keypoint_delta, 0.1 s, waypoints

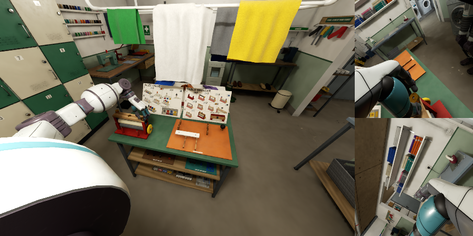R 647 338 -165, 24 -15 96, 97 -3 -25, 119, tips 21 -14 152, 30 130 154, 6 130 155. L -267 556 694, 0 100 1, -93 0 36, 28, tips 22 -34 153, 31 -83 155, 6 -82 155. Base. Head 37 39. Camera 749, 0 63 78, 100 0 0

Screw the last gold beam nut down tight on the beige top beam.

R501499500498502500498502501t500500500 L501499500492501503506501498t500503500i500497500m501496500 B500500500 E499500
